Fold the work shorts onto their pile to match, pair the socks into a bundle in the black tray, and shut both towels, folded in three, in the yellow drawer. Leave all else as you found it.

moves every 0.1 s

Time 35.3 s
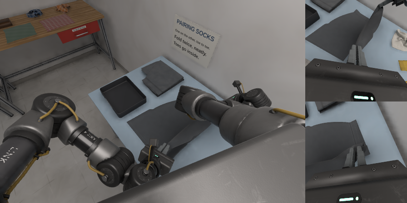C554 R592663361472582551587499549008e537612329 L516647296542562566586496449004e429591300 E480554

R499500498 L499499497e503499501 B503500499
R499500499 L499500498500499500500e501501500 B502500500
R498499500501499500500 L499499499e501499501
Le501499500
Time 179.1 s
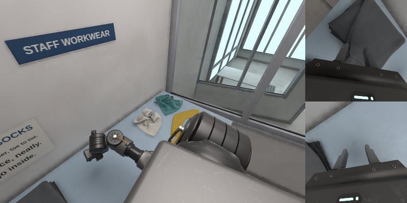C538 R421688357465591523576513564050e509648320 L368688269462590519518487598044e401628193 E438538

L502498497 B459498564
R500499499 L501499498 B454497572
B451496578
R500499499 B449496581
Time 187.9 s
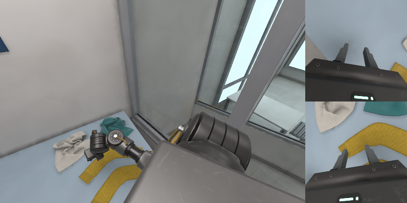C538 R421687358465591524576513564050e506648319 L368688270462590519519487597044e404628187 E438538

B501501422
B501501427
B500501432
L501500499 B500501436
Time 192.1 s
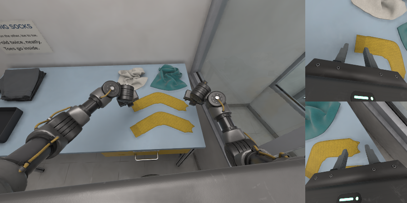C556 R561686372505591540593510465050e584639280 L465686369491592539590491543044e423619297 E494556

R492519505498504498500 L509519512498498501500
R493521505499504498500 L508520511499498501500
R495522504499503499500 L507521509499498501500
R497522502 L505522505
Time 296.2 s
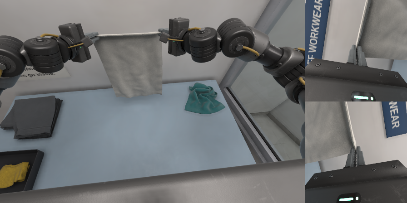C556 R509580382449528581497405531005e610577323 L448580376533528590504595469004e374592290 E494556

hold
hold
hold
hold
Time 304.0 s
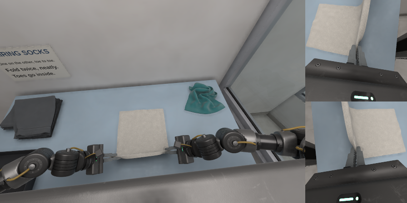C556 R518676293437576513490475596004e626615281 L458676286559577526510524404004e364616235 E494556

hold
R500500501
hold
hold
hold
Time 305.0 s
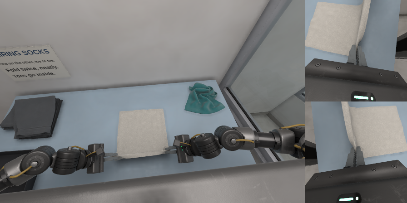C556 R518678293438578511491479597004e625615283 L459678287559578523510521403004e365616237 E494556

R500512505493501497500 L500512509492501501500
R500512506492501497500 L500512510492501501500
R501512507492501497500 L499512510492500502500
R500512509492501497500 L499512511492500502500
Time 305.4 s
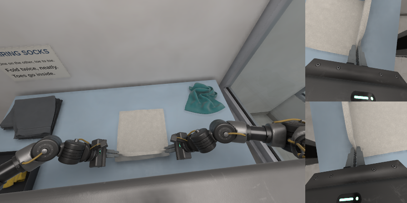C556 R518683295441581504491490599004e621615288 L459683291558581514509510401004e369618245 E494556

R500512511492501497500 L499512513492501502500
R499512514492501497500 L499513514492501501500
R499512515492501497500 L498513515491501501500
R499513516492500497500 L498513516491501502500
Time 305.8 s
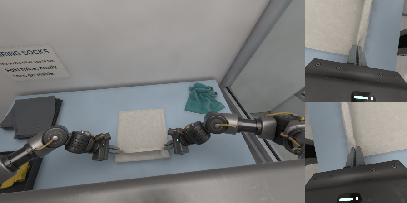C556 R518688301445583496493501600004e616615294 L458688296556583504508499400004e373620254 E494556

R499513516492500497500 L499513517492501502500
R499513517492500497500 L499513517492500502500
R499514517492500497500 L498514517492500502500
R499514516492500496500 L498514516492500503500
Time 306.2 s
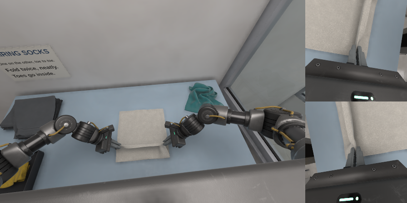C556 R517694308448584486493512599004e609615300 L457694304554584494507488401004e379621265 E494556

R499513515493500496500 L499514515492501503500
R499512515493500496500 L499512515492501503500
R500512514493499496500 L499511515492501503500
R500511513494499496500 L499511513493501503500
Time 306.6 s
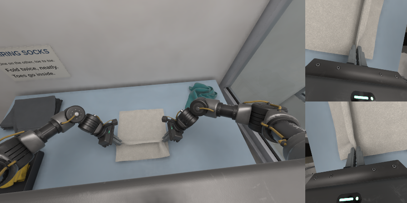C556 R517699314452585477493522597004e601615305 L457699310551585484507477403004e388621275 E494556

R500511512494499497500 L499511512494501503500
R499510512495500497500 L499511511494501502500
R499509511495500497500 L499509511495501502500
R500509510495499497500 L499509511495500503500
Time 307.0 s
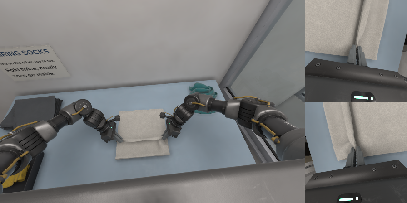C556 R517703318456585470494530595004e592614310 L457703314548584476506470405004e396620284 E494556

R500508510496499497500 L499508510495500503500
R500505506
R500502502499500499500 L500501503
hold
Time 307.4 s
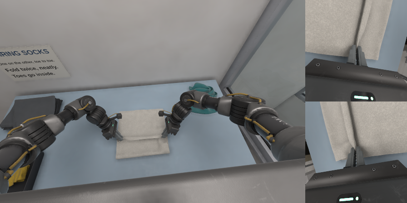C556 R517705321458585467494534594004e586614312 L456705317546584472507466406004e401619288 E494556

hold
hold
hold
R500501500
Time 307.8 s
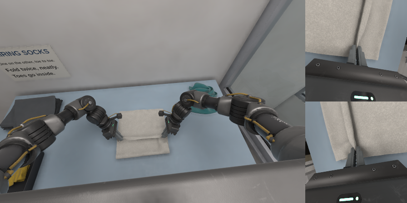C556 R517705321458585467494534594004e586614312 L457705317546584473507466406004e401619289 E494556

R500500501500500500526 L500500500500501500526
R499500504 L500499502
R498499506 L500498505
hold
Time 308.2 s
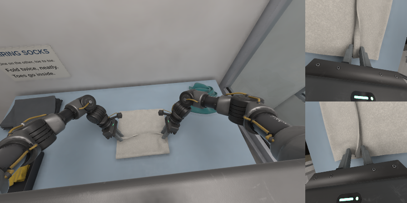C556 R516705323458585467494534594030e585614313 L457705318546584472506466406027e402618290 E494556

hold
hold
hold
hold
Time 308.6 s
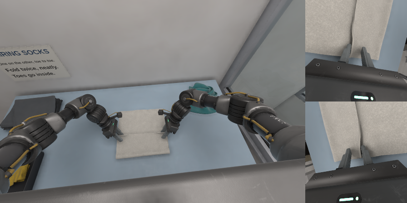C556 R516705323458585467494534594030e585613313 L457705319546584472506466406030e402618290 E494556

hold
R500498508500499499500 L500498508501500500500
R499496515501499499503 L499496515502500501503
R498493520503499499500 L498494520502501502500
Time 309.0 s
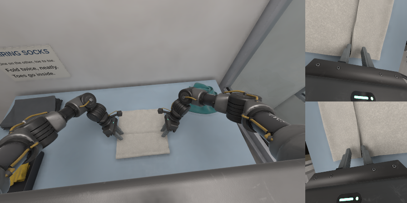C556 R516704325459585466493534594030e583612315 L457704321546585473506467406030e403617292 E494556

R499492521504500499503 L498493521503501502500
R500489522504500499500 L499489522504500502500
R500486521505499499500 L498486521505500502500
R499482522506499498500 L497482521506501502500
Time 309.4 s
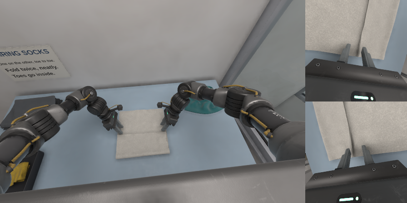C556 R516700334461587471493528596034e581608318 L456700330543587477507472404033e405613296 E494556

R499481521507500498504 L497481521507501503504
R499479524507500498500e504483510 L497479523507500503500
R500480524507499498500e503483509 L498479524507500503500
R500481525507499498500e499484510 L498481525506500502500
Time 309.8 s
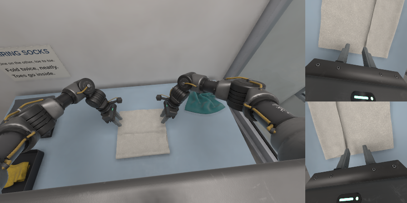C556 R516692344463591480493519598038e582602322 L454692339539591486507482402037e402609299 E494556

R499484525506500499500 L498484526506500502500
R498487526506500499500 L498487525505501502500
R499489525505500499500 L498488524505501502503
R499490524504500499500 L498490524504500502500
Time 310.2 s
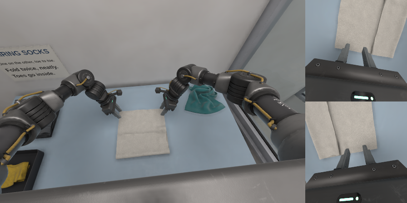C556 R515686354465593487493511599038e580597325 L454686350537593492506489401037e404604303 E494556

R499491522504500499503 L497492522504500502500
R499493520504500499500 L498492521503500502500
R499494518503500499500 L499494518503500501500
R499496511 L499496511
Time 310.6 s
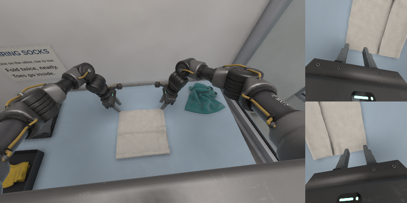C556 R515683362466594492493506600041e576594327 L453683358535594496507494400040e408599307 E494556

L500499504
R500500500
hold
hold
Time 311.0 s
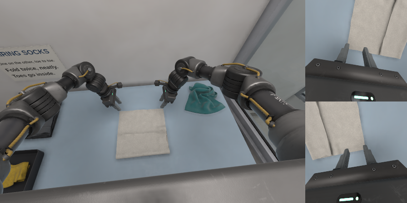C556 R515683364466594492493506600041e576593328 L453683359535594497506495400040e409599308 E494556

hold
hold
R500502500 L500502499
R500508500e500507500 L500508499e498507500
R500517499e500516500 L500517499e498516500
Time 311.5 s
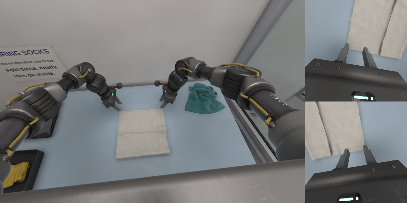C556 R515683364466594492493506600041e575594328 L453683359535594497506495400040e409599308 E494556

R500524500e500523500 L500524500e500523500
R500528501e498525499 L500528501e503524500
R500526500e498524499 L500526501e502523500
R500523499e500523500 L500523500e501522500
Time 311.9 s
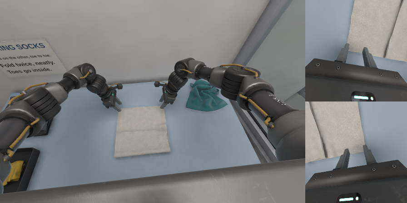C556 R515685363466594492493506600041e575595327 L453684359535594497506494400040e409600308 E494556

R500520500e501521500 L500520500e499522500
R500516500e503520501 L500516500e496521500
R500508500 L499508500e496513500
R500502500
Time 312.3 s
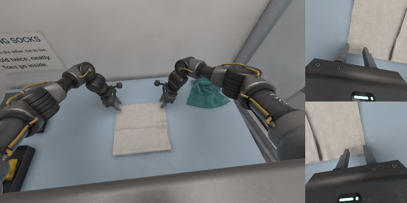C556 R515683363466594492493506600041e576593327 L453682359535594497507494400040e408598308 E494556

hold
hold
hold
hold
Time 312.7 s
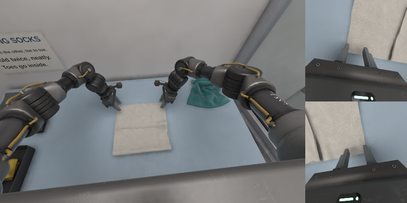C556 R515683364466594492493506600041e576593328 L453683359535594497507495400040e408598308 E494556

R500502504 L500503504
R500504507501500500500 L500504508
R500506509 L500507510
R501509508 L499510508
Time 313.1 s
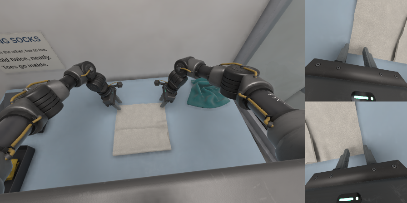C556 R515684366466594493493505600041e573593328 L453684362535594497506494400040e413597310 E494556

R500511505 L499511505501499501500
R500511501 L499509502
L499506500
hold
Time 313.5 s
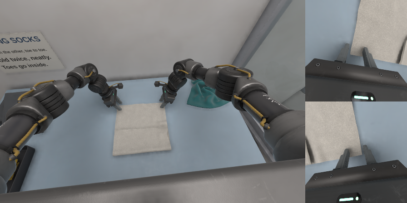C556 R515688367466594493493505600041e570595327 L452688363534594498507495400040e416598310 E494556

R500500500
hold
hold
R499500500 L500501500
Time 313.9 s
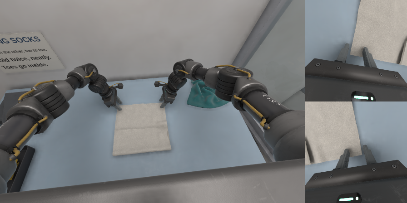C556 R515688367466594493493505600041e570595327 L452688363534594498507495400040e416598311 E494556

R499501500 L500502499
R499503500 L501502499
R499503500 L501502500
R499503499 L502503500
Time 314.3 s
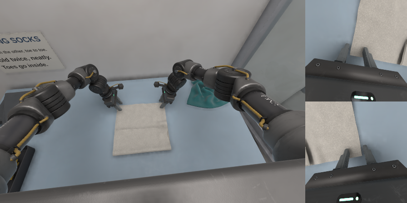C556 R514689367466594493493505600041e569595327 L453689363534594498507495400040e417598311 E494556

R499503499 L501503500
R499503499 L501503500
R499503500 L501502500
R499503500 L501502500
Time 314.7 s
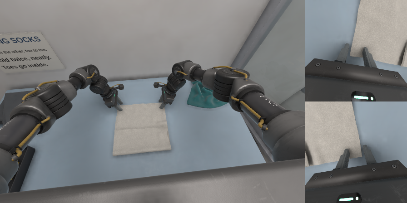C556 R514690367466594493493505600041e567596327 L453690363534594498507495400040e419598311 E494556

hold
R500503499500500500492 L500502499500500500492
R500503497 L500502497
R500503495500500500485 L500502495499500500484
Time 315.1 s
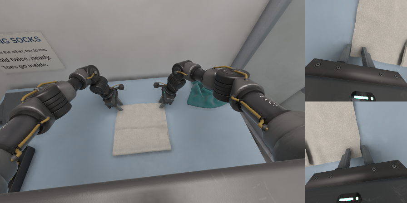C556 R514690367466594493493505600027e568596327 L453690362534594498507495400026e418599311 E494556

R500503495 L500502495
R500503495500500500490 L501502496500500500491
R501503495500500500490 L500503495
R501503495500500500494 L500503495500500500494
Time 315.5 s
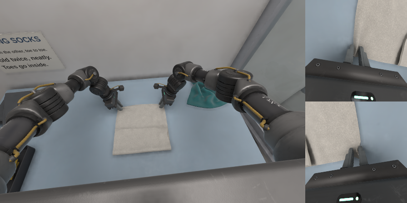C556 R514690365466594493493505600010e570596327 L453690361534594498507495400009e415600309 E494556

R501503494 L500503495
R501504496500500500495 L500503496500500500495
R501503498500500500495
hold
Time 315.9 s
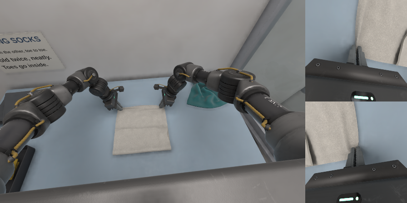C556 R514690364466594493493505600004e572597327 L454690360534594498507495400004e413601308 E494556

hold
hold
R500504499499500499490 L500504499
hold
hold
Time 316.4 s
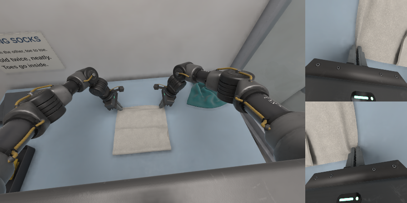C556 R514690364466594493493505600003e572597327 L454690360534594498507495400004e413601308 E494556

R500504499500500500500
hold
hold
R501499495500500500500 L500499496501500500500
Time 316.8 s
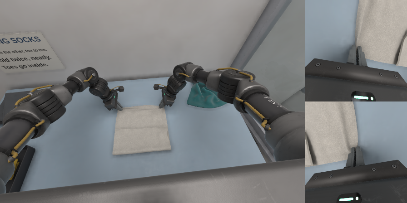C556 R514690364466594493493505600003e572597327 L454690360534594498507495400004e413601308 E494556

R501494491501500501500 L500494492
R502491489502500501500 L499490489502500500500
R502488490503500501500 L499487489503501499500
R502487489503500501500 L500488488503501499500
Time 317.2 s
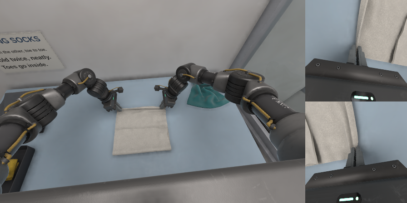C556 R514686360465594496493502600003e580597325 L454686355535594501507498400004e404603303 E494556

R501487489503500501500 L500488489503500499500
R501488489503500501500 L500488489503500499500
R502488488503499501500 L500487488503500499500
R502487487503499501500 L500487487504500499500
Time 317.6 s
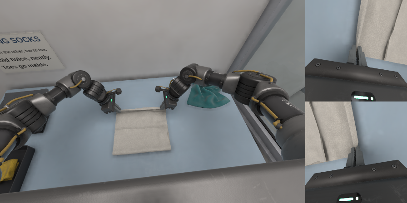C556 R515681355464593500493497600003e588597323 L454681351536593505507502400004e396605298 E494556

R502486487504500502500 L500486486504500499500
R502486486504500502500 L500487485504500500500
R502486485504500502500 L500486486504500499500
R502485485504500501500 L500486485504500499500
